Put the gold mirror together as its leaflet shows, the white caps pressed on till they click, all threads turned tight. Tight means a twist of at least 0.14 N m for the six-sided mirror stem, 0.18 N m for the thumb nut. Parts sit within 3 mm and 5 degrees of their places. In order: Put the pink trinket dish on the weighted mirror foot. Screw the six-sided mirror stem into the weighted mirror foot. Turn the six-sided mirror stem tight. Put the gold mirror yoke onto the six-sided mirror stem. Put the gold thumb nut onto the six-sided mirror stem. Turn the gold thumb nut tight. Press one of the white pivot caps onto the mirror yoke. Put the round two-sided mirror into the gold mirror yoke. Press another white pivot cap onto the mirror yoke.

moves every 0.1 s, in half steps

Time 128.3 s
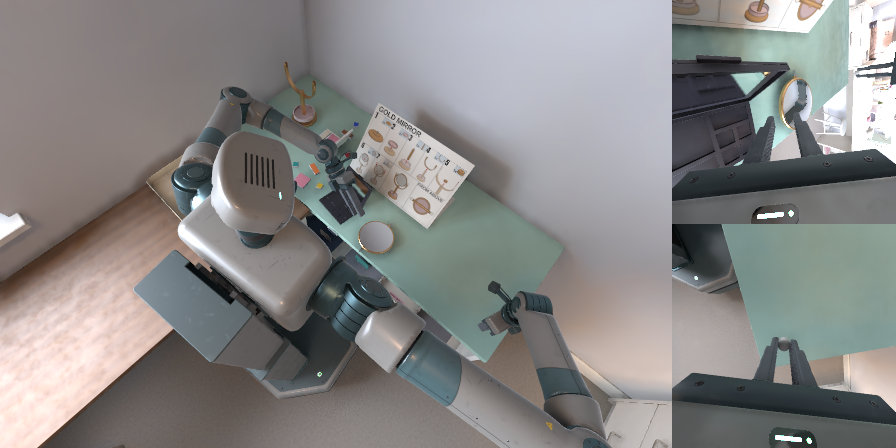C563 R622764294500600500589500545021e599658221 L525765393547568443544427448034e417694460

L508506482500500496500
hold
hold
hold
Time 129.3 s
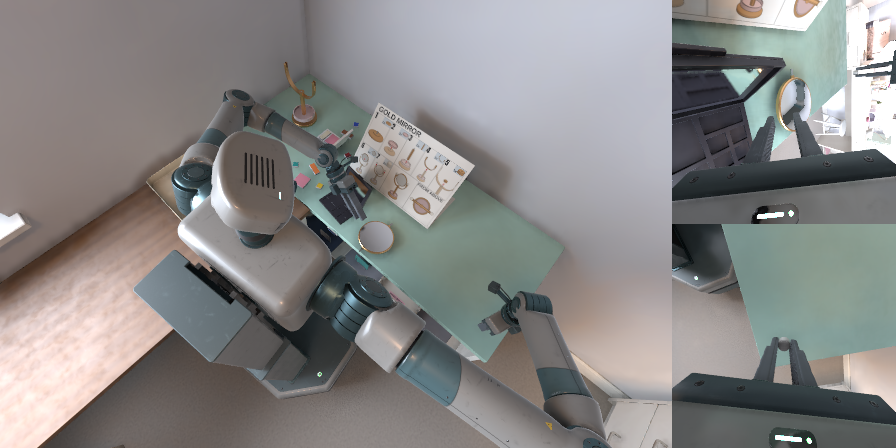C563 R622764294500600500589500545021e599658221 L526766391548567443543426448034e418696460

hold
L503512495
L511528488
L524540474e540526490
L530542467e553528488
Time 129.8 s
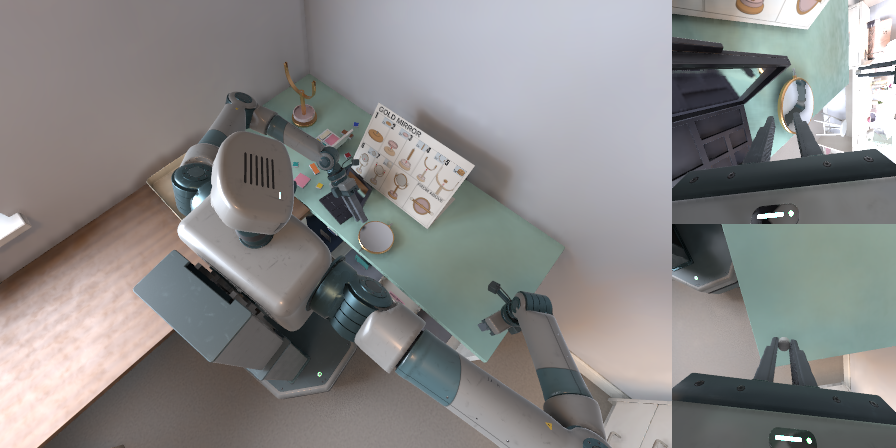C563 R622764294500600500589500545021e599658221 L528770390548567443543426448034e421698459

L530530467500500500500e547522490
L520518472e536514493
L512506484
hold
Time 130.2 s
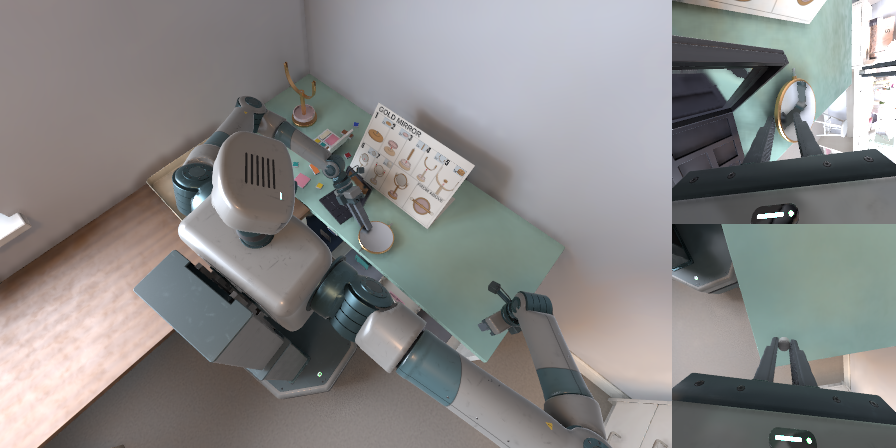C563 R622764294500600500589500545021e599658221 L532774385547567443543426448034e427701457

hold
hold
hold
L499498497500500500466
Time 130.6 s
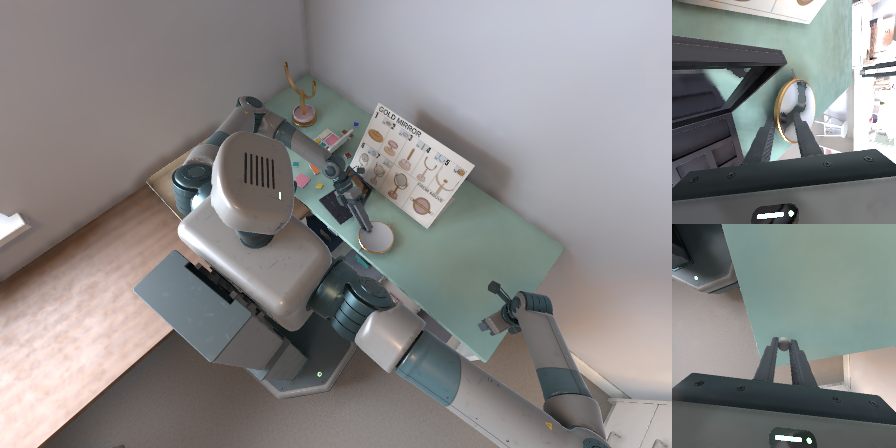C563 R622764294500600500589500545021e599658221 L532774385547567443543426448034e427701457

hold
hold
hold
L497500501500500500500
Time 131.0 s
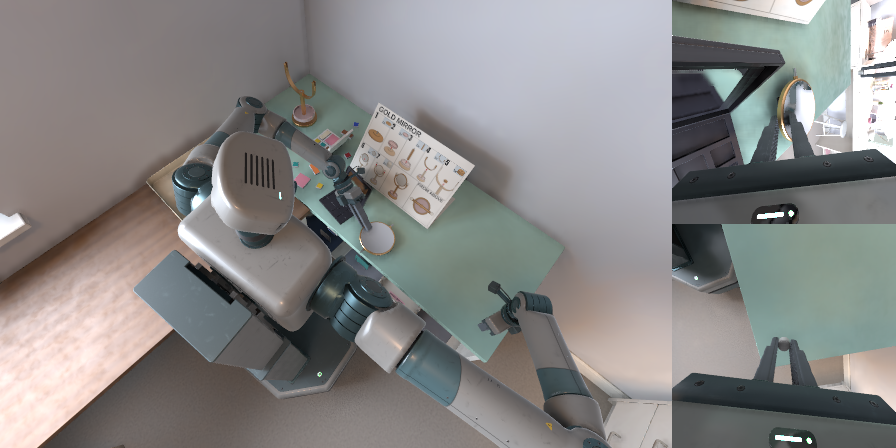C563 R622764294500600500589500545021e599658221 L532774385548567443543425449021e427701457

hold
L497494501
L498480499
L499460497
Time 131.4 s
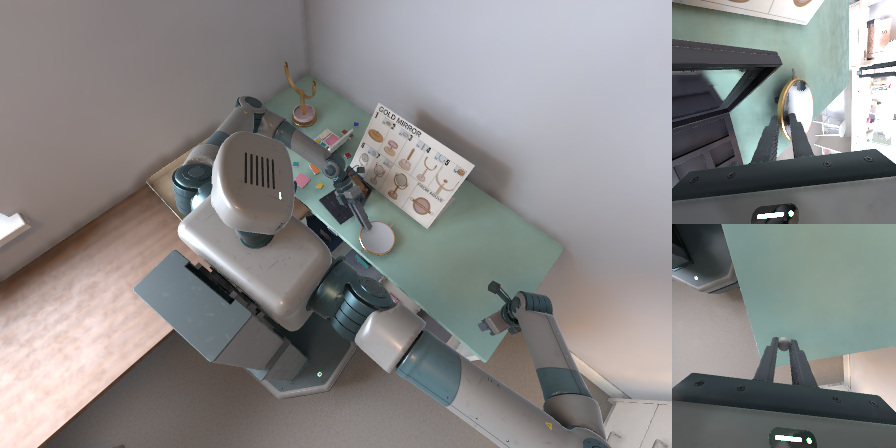C563 R622764294500600500589500545021e599658221 L532772385548566442543425449019e427701458

L502442497503500502500
L506432490
L513430482507500504500
L520432472513502510500e566432509
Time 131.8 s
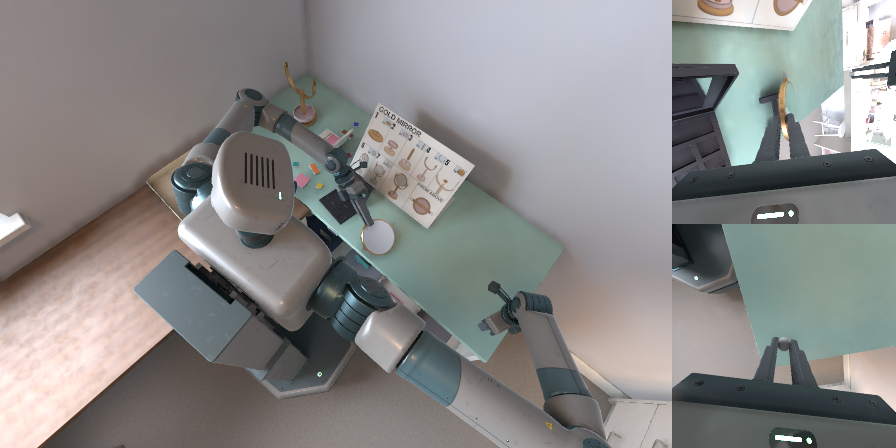C563 R622764294500600500589500545021e599658221 L534762383547568444544427448013e429695459

L526428466521502516500
L522420469528500523500
L514410478533500528500
L506408490532500525500
